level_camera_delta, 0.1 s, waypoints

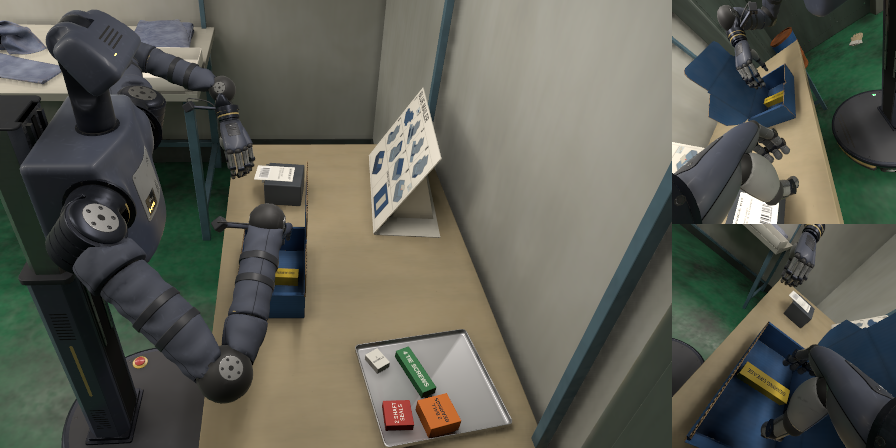R -121 879 956, 1 100 2, -1 -2 100, 88, tips 15 -4 124, 21 98 126, 4 99 125, -13 99 122, -28 99 105. L -254 865 1299, 0 100 -1, -41 0 91, 34, tips 15 -23 124, 21 -72 125, 4 -71 125, -12 -72 122, -28 -74 109. Base. Camera 1780, 3 63 78, 100 -4 0

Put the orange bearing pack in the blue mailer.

R494498410503510500501t500500500i500500500m500500500r500500500l500500500 L499499499500500500499t500500500i500501500m500501500r500500500l500501500
